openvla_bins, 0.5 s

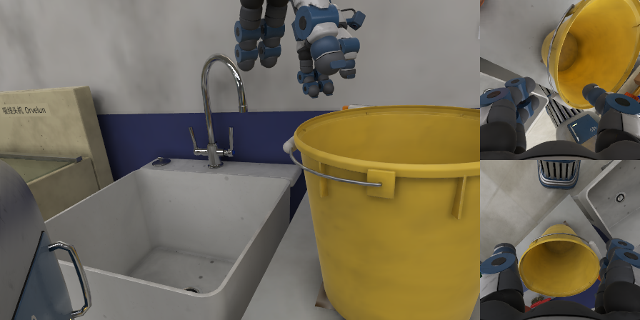R 46 -110 333, 10 94 34, -37 -28 89, 115, tips 0 -72 116, 15 70 117, -15 70 117. L 154 -142 552, 24 97 -7, 26 -13 -96, 61, tips 0 42 116, 15 -41 118, -15 -41 118. Camera 1243, -11 -93 -34

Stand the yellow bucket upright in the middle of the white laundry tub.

128 128 128 128 128 128 255 128 128 128 128 128 128 128 128 128 134 162 132 128 128 128 107 128 123 128 128 134 128 128 134 128
